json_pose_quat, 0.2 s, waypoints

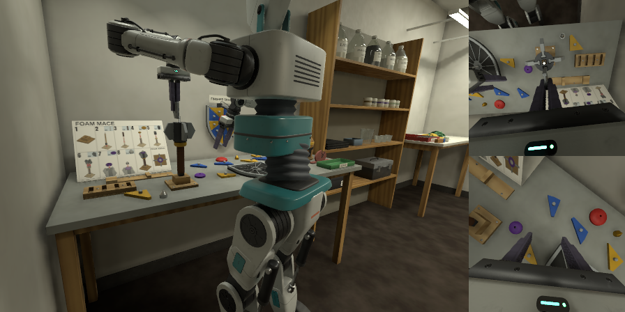R 466 -140 908, 37 9 -92, 24 -97 0, 78. L 476 124 1097, 1 0 -100, 18 98 0, 6. Base. Camera -383 644 1100, 67 -71 -21, -72 -69 3
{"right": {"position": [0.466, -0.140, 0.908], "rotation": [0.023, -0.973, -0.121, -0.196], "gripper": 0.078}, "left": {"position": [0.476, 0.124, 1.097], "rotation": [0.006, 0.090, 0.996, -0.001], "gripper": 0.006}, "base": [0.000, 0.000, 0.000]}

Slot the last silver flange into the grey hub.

{"left": {"position": [0.476, 0.124, 1.096], "gripper": 0.000}}
